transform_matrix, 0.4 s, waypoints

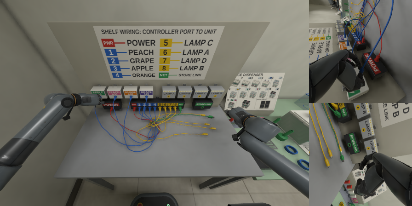R 476 -470 141, 26 -53 -81, 96 21 17, 16, tips 17 24 108, 26 69 109, 6 43 74, -13 40 66. L 631 351 164, 77 15 -61, -12 99 8, 0, tips 17 -34 108, 25 -56 109, 6 -45 63, -14 -43 56. Base. Camera 132 -2 622, 71 -2 -70, -3 -100 0
right matrix: -0.080 0.962 0.260 0.476 0.824 0.211 -0.526 -0.470 -0.561 0.172 -0.810 0.141; gripper: 0.016; thumb: 0.017 0.024 0.108; index: 0.026 0.069 0.109; middle: 0.006 0.043 0.074; ring: -0.013 0.040 0.066
left matrix: -0.621 -0.120 0.775 0.631 -0.009 0.989 0.147 0.351 -0.784 0.084 -0.615 0.164; gripper: 0.000; thumb: 0.017 -0.034 0.108; index: 0.025 -0.056 0.109; middle: 0.006 -0.045 0.063; ring: -0.014 -0.043 0.056
base: 0.000 0.000 0.000

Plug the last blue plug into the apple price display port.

right matrix: -0.080 0.962 0.260 0.476 0.824 0.210 -0.526 -0.470 -0.561 0.173 -0.810 0.141; middle: 0.006 0.044 0.074
left matrix: -0.621 -0.129 0.773 0.632 -0.008 0.987 0.158 0.350 -0.784 0.092 -0.614 0.166; thumb: 0.019 -0.045 0.103; index: 0.024 -0.044 0.101; middle: 0.006 -0.046 0.063
